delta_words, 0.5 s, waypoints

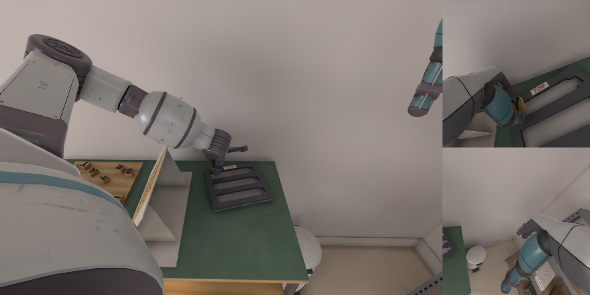R 325 119 302, 0 100 0, 75 0 66, 119, tips 21 -14 152, 30 130 154, 6 130 155. L -25 609 658, -1 100 3, 25 3 -97, 20, tips 22 -30 153, 23 -85 155, 9 -55 79. Base. Camera 1493, 0 60 80, 100 0 0

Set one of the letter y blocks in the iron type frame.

R right 0 L left 6 down 15 near 1 cw 1 close 15t501489498i501512497m500500500 B500500500
